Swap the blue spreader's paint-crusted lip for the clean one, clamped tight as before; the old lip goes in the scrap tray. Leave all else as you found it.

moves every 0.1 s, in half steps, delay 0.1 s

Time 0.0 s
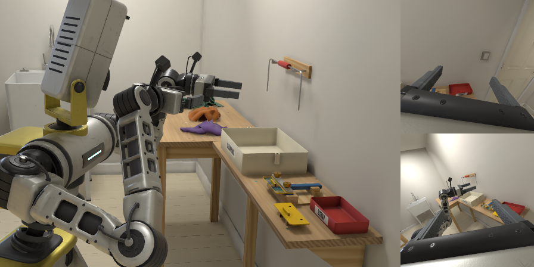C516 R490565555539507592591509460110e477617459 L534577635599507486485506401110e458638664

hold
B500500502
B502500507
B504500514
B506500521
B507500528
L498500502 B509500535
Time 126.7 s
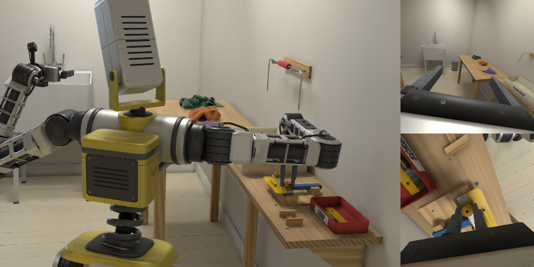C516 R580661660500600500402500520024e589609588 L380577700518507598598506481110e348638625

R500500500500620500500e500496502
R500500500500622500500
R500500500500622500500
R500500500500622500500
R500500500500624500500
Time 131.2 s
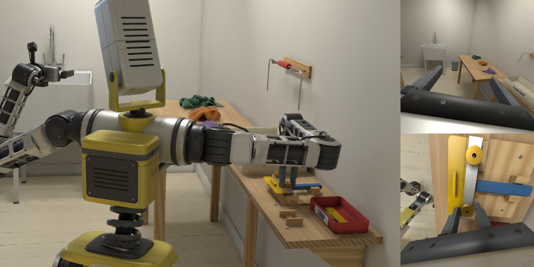C516 R580661660500600500574500567035e589609589 L380577700518507598598506481110e347638625

R500500500500378502500
R500500500500378500500e500494500
R500500500502376500500
R500500500502376500500
R500502500500378500500
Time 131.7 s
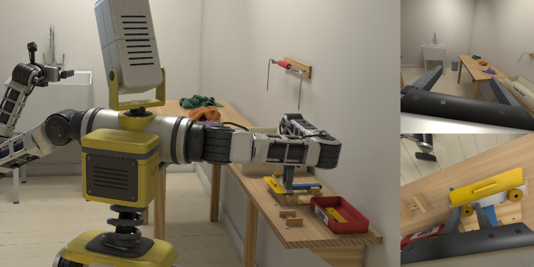C516 R580661660500600501472499596035e589609588 L380577700518507598598506481110e348638625

R500500500500378500500
R500500500500378500500
R500500500500378500500
R500500500500386500465
R500500500500426500500e500494502
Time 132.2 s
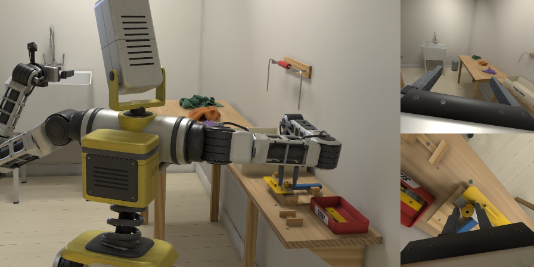C516 R580661660499600500402499519025e589609588 L380577700518507598598506481110e348638625

hold
hold
hold
hold
R500500500500550500500
R500500500500598500500
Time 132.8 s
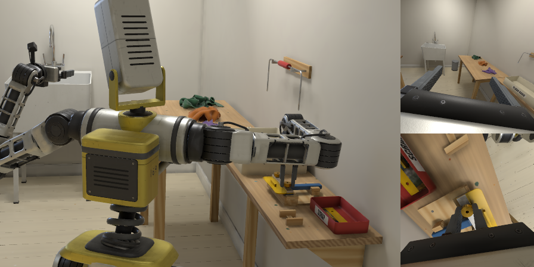C516 R580661660500600500402499520024e589608588 L380577700518507598598506481110e348638624

R500500500500620500500
R500500500500622500500
R500500500500622500500
R500500500498622500500e500496502
R500500500498624500500
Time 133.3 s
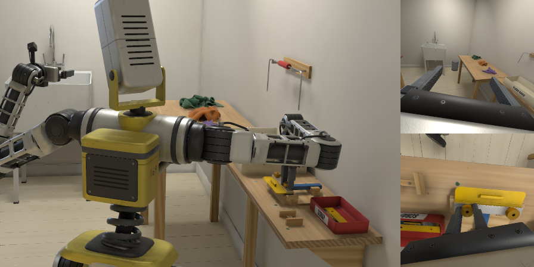C516 R580661660500600500473500596024e589609588 L380577700518507598598506481110e348638625

R500500500500624500500
R500500500500622500500
R500500500500622500500
R500500500500622500500
R500500500500622500500
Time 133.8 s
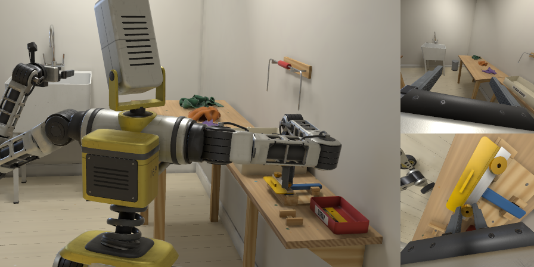C516 R580662660500600500575500566024e589609588 L380577700518507598598506481110e348638625

R500500500500622500500
R500500500500624500500e500496502
R500500500500624500500
R500500500500622502500
R500500500500622502500
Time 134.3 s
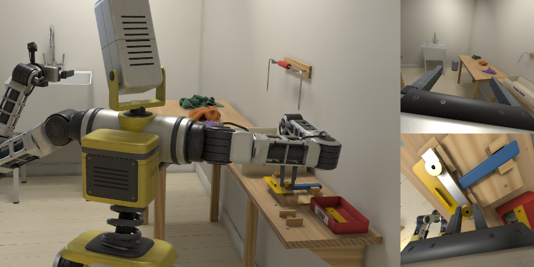C516 R580662660500600500592500462024e589609588 L380577700518507598598506481110e348638625

R500500500500622500500
R500500500500622500500
R500500500500622502500
R500500500500624500500
R500500500500624500500e500498502
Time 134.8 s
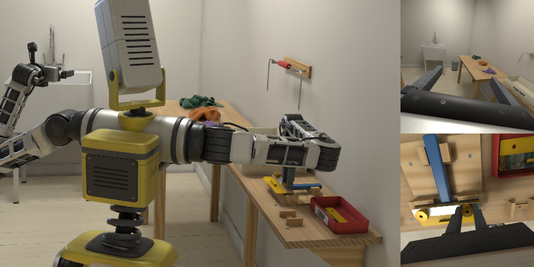C516 R580662660500600500506500400024e589611589 L380577700518507598598506481110e348638625

R500500500500622500500
R500500500500622500500
R500500500500622500500
R500500500500614500510
R500500500500574500500
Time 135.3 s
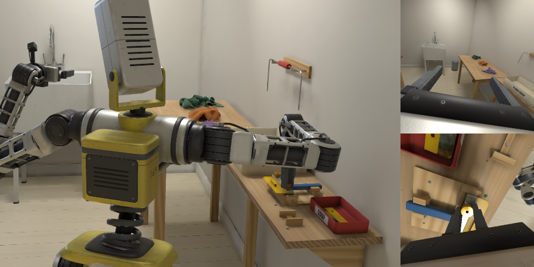C516 R580662660500600500414500449035e588611589 L380577700518507598598506481110e348638625

hold
hold
R500500500500492500500
R500500500500450500500
R500500500500404500500
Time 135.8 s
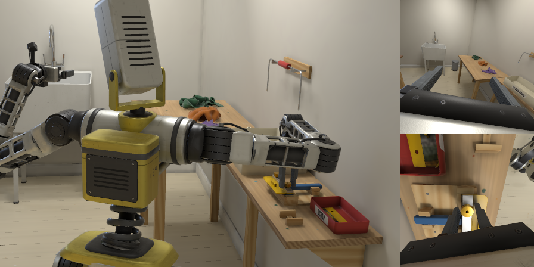C516 R580662660500600500415500447034e588611589 L380577700518507598598506481110e348638625

R500500500500382500500e502490498
R500500500500378500500
R500498500500378500500
R500500500500376500500
R500500500500376500500
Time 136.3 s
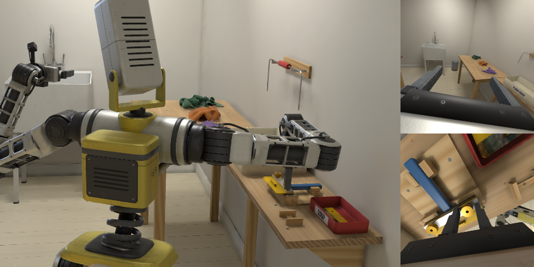C516 R580662660500600500509500400034e589610589 L380577700518507598598506481110e348638625

R500500500500376500500
R500500500500378500500
R500500500500378500500
R500500500500376500500
R500500500500376500500
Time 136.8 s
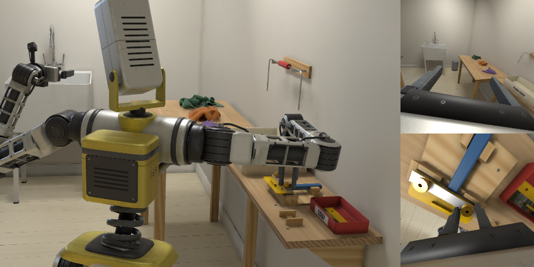C516 R580662660500600500594500465034e589610589 L380577700518507598598506481110e348638625

R500500500500376500500e500494500
R500500500500378500500
R500500500500378500500
R500500500500376500500
R500500500500376500500
